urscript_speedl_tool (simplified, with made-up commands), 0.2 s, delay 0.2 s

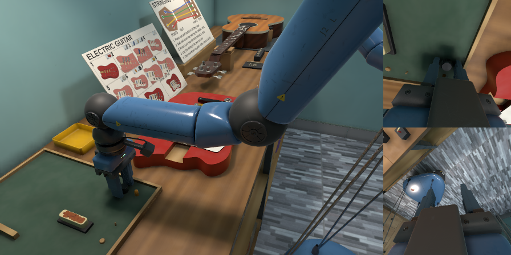R 477 414 962, 0 100 0, 75 0 67, 60. L -198 503 501, 0 100 0, 40 0 92, 36. Base. Camera 529, -2 55 83, 100 4 0

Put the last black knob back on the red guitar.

right: speedl(in_tool([0.000, 0.000, 0.000, 0.00, 0.00, 0.00]), a=5)
right: rq_move(92)
left: speedl(in_tool([0.000, 0.000, -0.002, -0.01, -0.02, 0.00]), a=5)
left: rq_move(255)
set_base([0.000, 0.000, 0.00])
